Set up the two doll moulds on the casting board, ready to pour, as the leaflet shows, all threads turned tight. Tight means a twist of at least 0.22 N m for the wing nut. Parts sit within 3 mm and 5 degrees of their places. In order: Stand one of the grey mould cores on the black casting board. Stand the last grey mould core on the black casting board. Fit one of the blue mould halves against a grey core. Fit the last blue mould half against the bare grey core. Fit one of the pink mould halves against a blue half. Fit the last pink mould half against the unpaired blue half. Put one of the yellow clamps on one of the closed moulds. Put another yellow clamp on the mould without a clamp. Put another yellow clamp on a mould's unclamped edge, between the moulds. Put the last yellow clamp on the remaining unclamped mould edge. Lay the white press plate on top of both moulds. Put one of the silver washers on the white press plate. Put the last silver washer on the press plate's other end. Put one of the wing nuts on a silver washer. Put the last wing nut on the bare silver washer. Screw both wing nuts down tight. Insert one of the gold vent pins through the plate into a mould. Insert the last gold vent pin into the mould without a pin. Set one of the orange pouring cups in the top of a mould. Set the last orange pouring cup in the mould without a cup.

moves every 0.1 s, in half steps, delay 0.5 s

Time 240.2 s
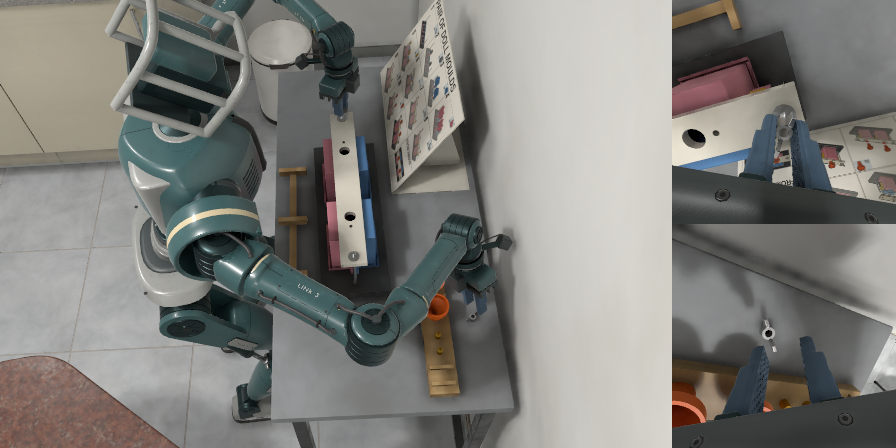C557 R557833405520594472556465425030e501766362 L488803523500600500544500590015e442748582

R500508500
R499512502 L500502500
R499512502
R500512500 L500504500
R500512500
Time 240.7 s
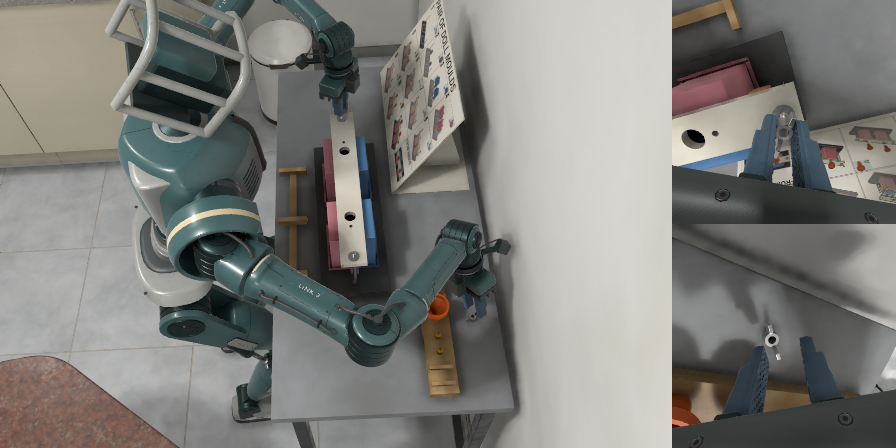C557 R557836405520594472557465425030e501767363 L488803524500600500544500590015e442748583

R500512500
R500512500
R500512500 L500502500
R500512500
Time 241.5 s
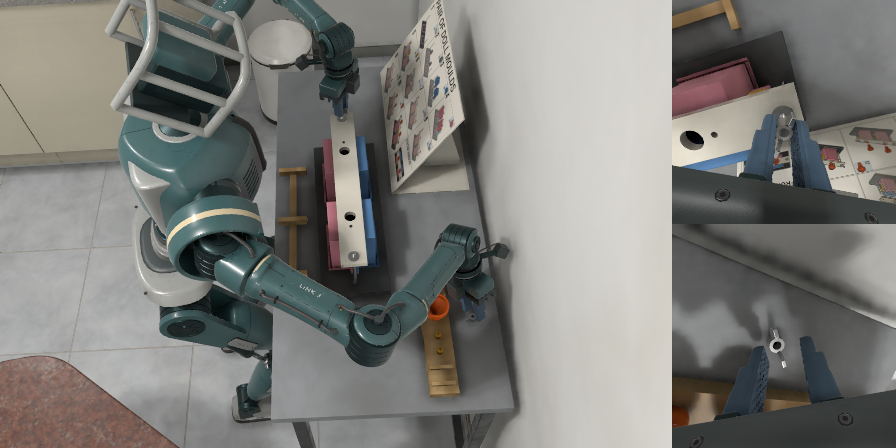C557 R557841405520594472557465425030e501769363 L488803524500600500544500590015e442749583

R500508500 L500504500
L500506500
L500510500
L500510500
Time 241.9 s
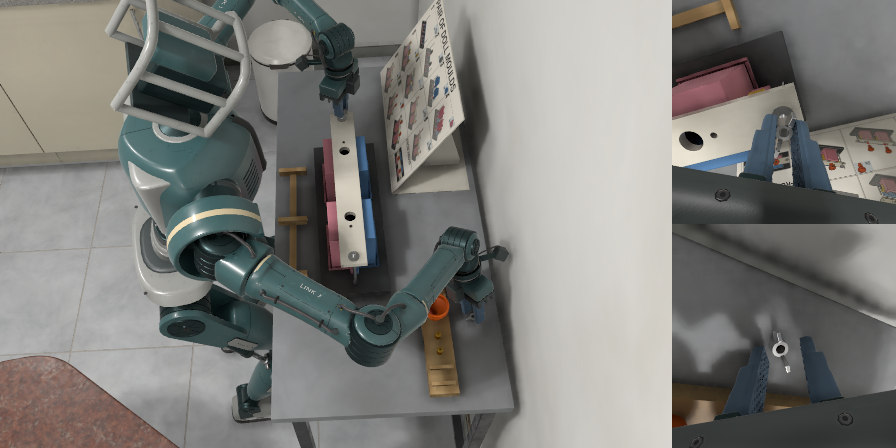C557 R557843405520594472557465425030e501770364 L488804524500600500544500590015e442749583

L500510500
L500508500
hold
hold
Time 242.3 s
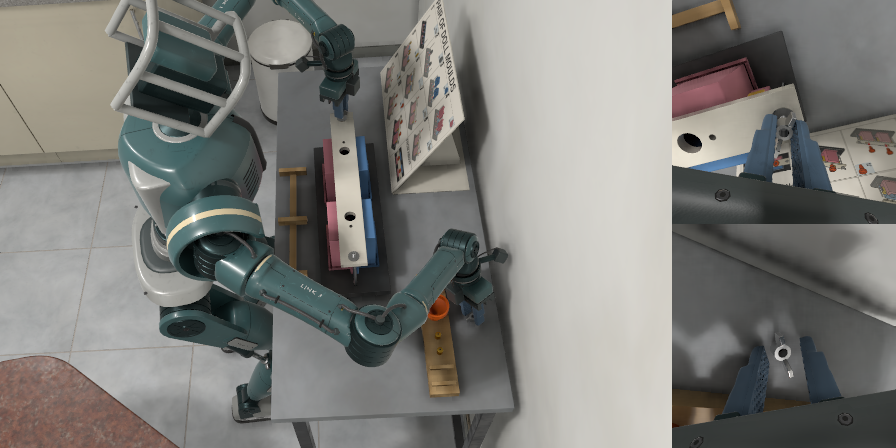C557 R557845405521594472557465425030e501770364 L488805524500600500544500590015e442749583

R500500500500500500470 L500504500500500500513
hold
hold
hold
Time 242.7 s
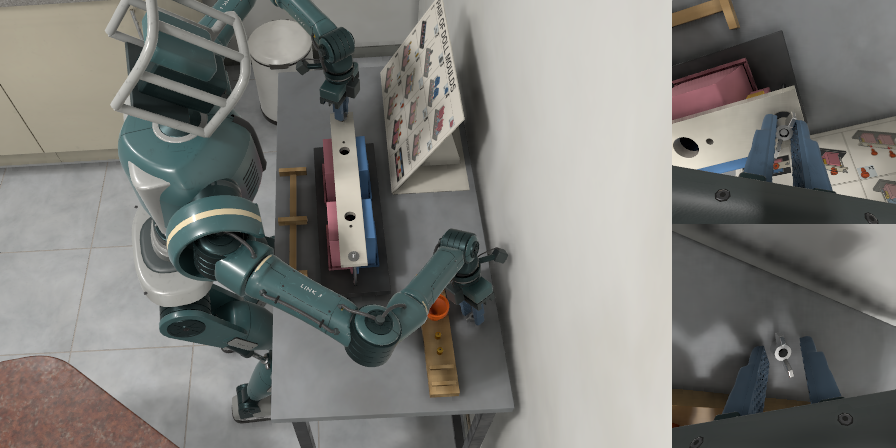C557 R557845405521594472557465425030e501770364 L488807524500600500544500590015e442750583

hold
hold
hold
hold
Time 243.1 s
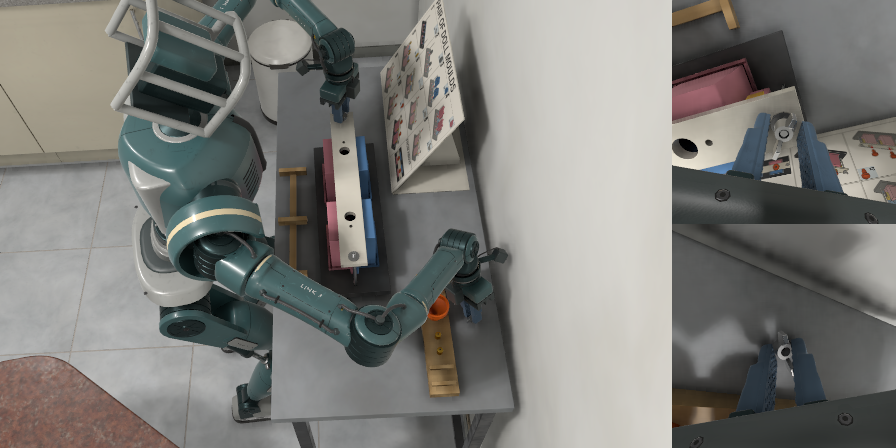C557 R557845405521594472557465425012e501770364 L488807524500600500544500590028e442750583

R500502500
hold
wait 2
R500500500
hold
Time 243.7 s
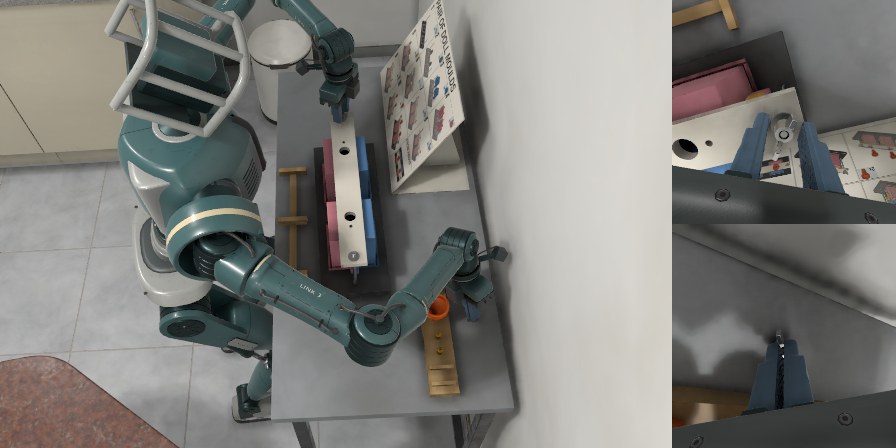C557 R557844405521594472557465425003e501770364 L487807524500600500544500590028e442750583

hold
hold
R500500500500500500525
hold
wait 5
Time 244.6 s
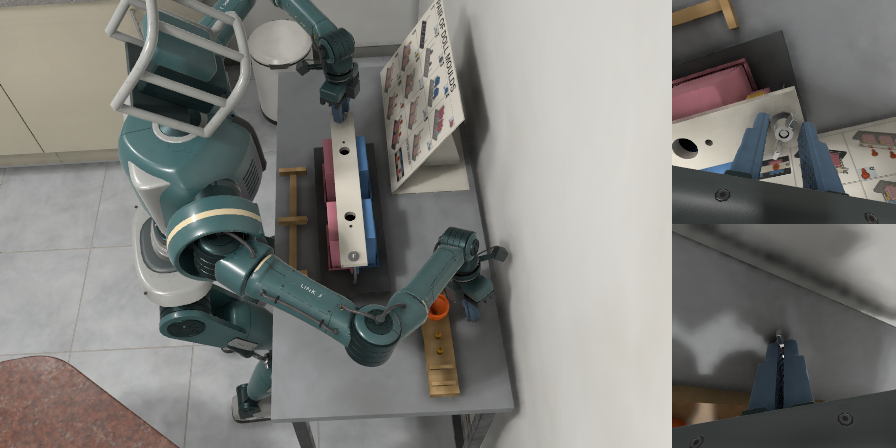C557 R557844405521594472557465425005e501770364 L488807524500600500544500590028e442750583

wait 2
R501492498
R500482497
R501472496
R500468497497502500500
R500476497
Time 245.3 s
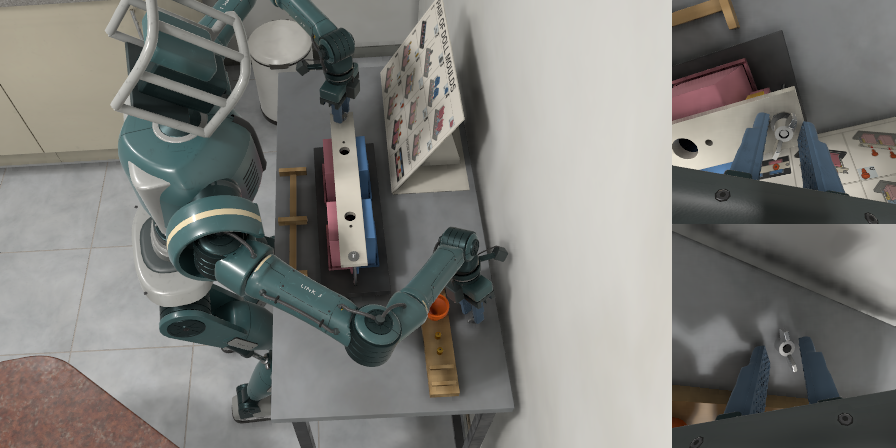C557 R557844405520594472557465425028e501770364 L488807524500600500544500590028e442750583

R500490500500500500500
hold
R500500500
L500500500500500500518
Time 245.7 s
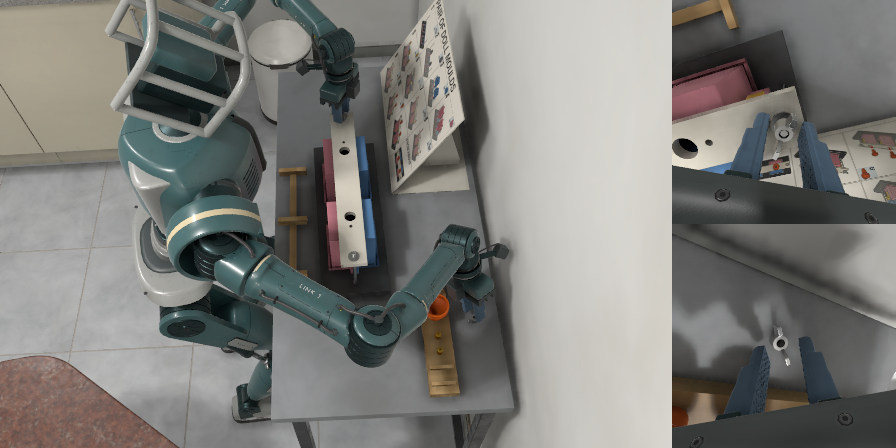C557 R557839404521594472556465425028e501769363 L488807524500600500544500590028e442750583

R500500500502500501500 L499492502
R500500500506500505500 L496480502
R503500500512500510500 L483464512
R503500500518500512500 L467452527
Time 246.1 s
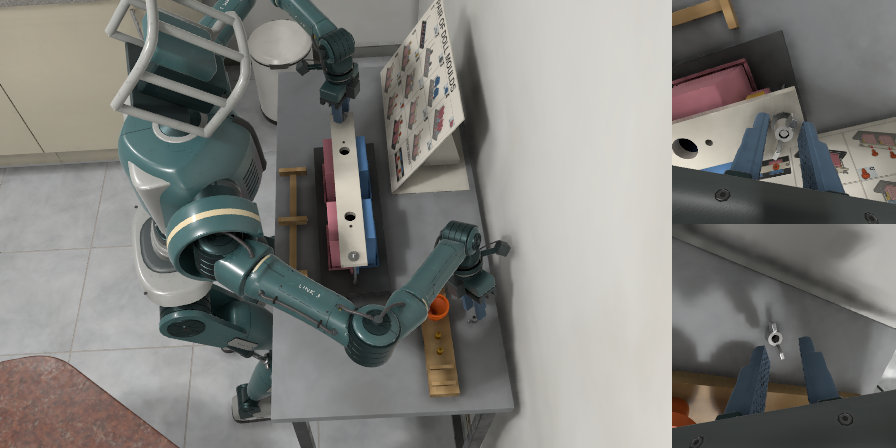C557 R557837404520594471556465425028e501767363 L488807524500600500544500590028e442750583

R503500500517498511500 L447448545
R501498498514498509500 L430452556
L427458557
R500500500 L433462553
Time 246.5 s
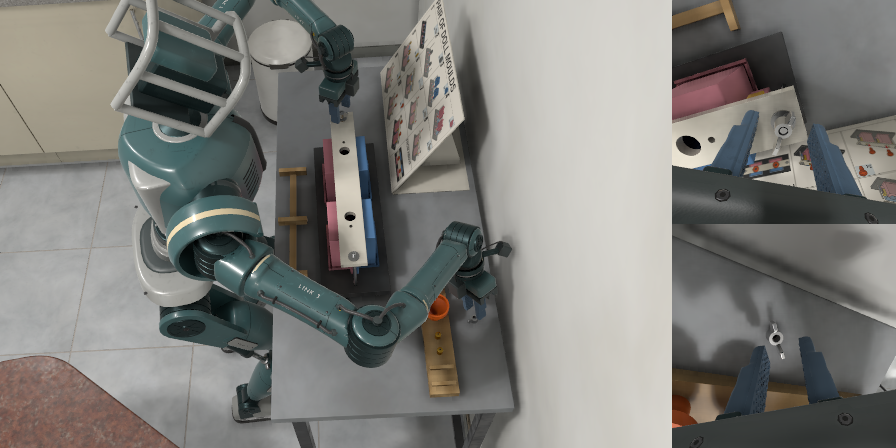C557 R557837404518595474557468424028e501767363 L487804524500600500544500590046e441750583

L448472540
L466482526
L483492514
L495496506
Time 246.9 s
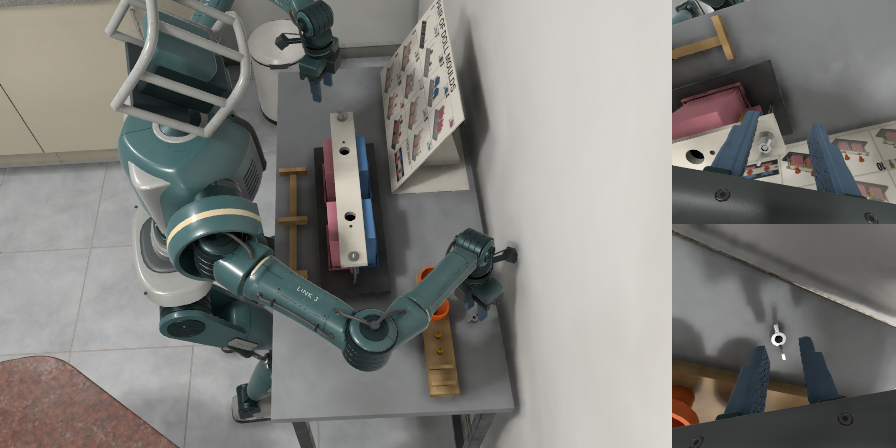C557 R558837404511598485559481422028e500768361 L475794533501600500544500590046e428748588

hold
hold
R500508500
R500516500502502501500
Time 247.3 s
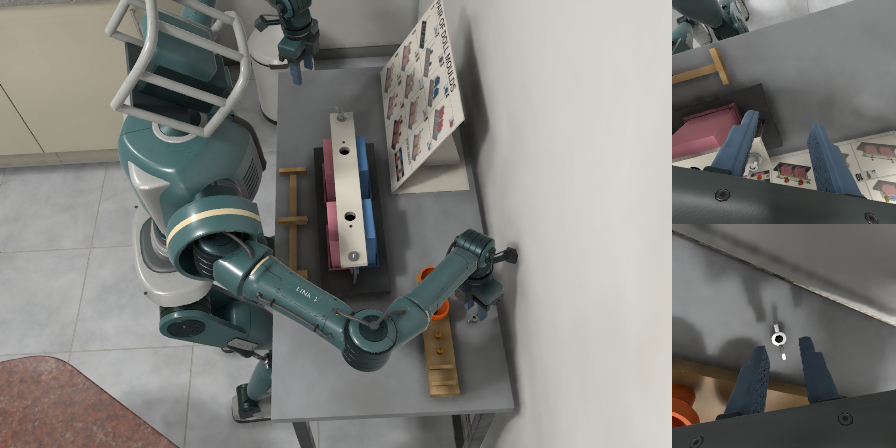C557 R558837404511598485559481422028e499768361 L465789541501600500544500590046e413750591

R500530500
R500536500
R500532500
R500522500
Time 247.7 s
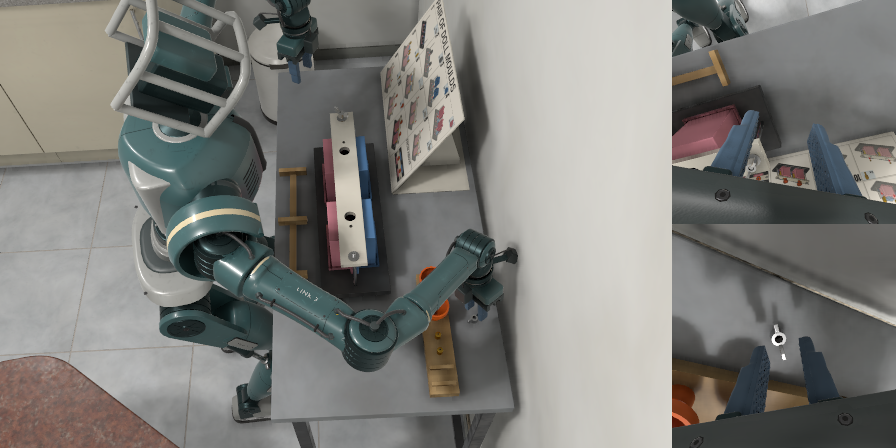C557 R558837404511598485559481422028e499768361 L465789541500600500544500590046e412750591

R500512500
hold
R500500500
hold
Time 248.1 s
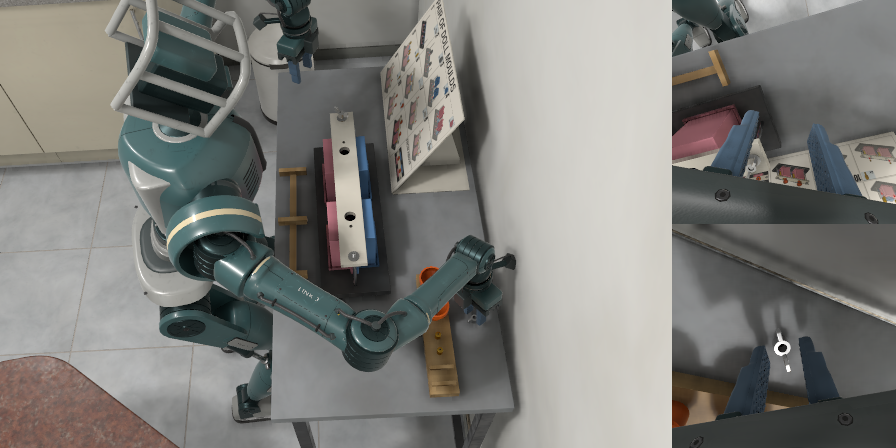C557 R558843404510598485559482421028e500770362 L465789541500600500544500590046e412750591

R500500500500500500472
hold
hold
hold
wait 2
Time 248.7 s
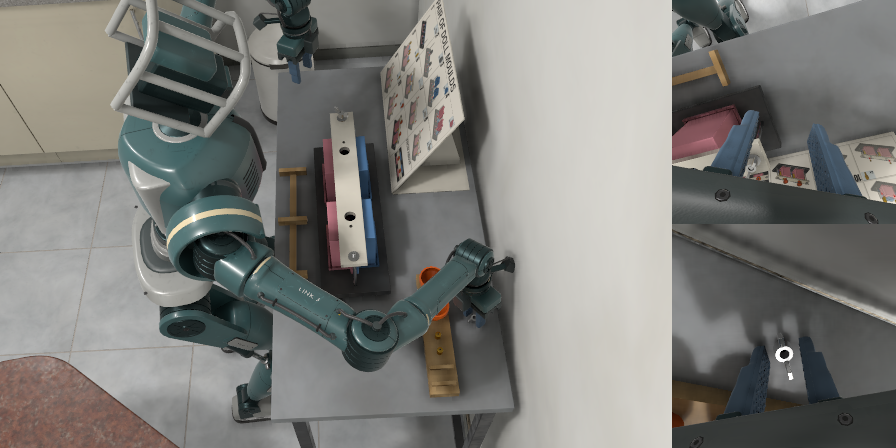C557 R558846404510598485559482421028e500771362 L465789541500600500544500590046e412750591

hold
hold
R497488500
R493468502500504500500
